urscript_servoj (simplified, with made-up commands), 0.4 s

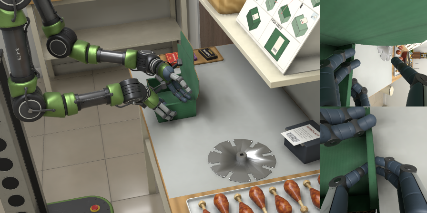R joints -10 -11 98 45 -50 66, 527 -95 32, 67 0 -74, 0 -100 0, 4, tips 0 -12 143, 12 9 144, -12 10 145. L joints -20 7 76 103 -48 56, 588 -110 116, 53 -65 -54, -1 -64 77, 65, tips 0 44 145, 12 -44 146, -12 -33 145. Torso joints 747. Base. Camera 289 -1529 996, 11 84 -54, 98 -18 -7
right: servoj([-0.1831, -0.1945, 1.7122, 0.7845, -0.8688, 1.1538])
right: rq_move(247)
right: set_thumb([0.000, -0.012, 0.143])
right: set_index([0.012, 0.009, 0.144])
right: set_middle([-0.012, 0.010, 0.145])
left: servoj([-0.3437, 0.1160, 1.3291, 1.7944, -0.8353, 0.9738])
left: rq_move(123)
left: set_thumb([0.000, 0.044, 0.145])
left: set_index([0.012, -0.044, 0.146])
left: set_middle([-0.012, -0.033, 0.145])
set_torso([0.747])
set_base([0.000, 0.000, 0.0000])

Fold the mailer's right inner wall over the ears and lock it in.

right: servoj([-0.1820, -0.1943, 1.7214, 0.7827, -0.8755, 1.1587])
right: rq_move(255)
right: set_thumb([0.000, 0.002, 0.136])
right: set_index([0.012, -0.007, 0.135])
right: set_middle([-0.012, 0.001, 0.141])
left: servoj([-0.3406, 0.1329, 1.2399, 1.8680, -0.8643, 0.8785])
left: rq_move(71)
left: set_index([0.012, -0.043, 0.146])
left: set_middle([-0.012, -0.086, 0.136])
set_torso([0.746])
set_base([0.000, 0.000, -0.0001])
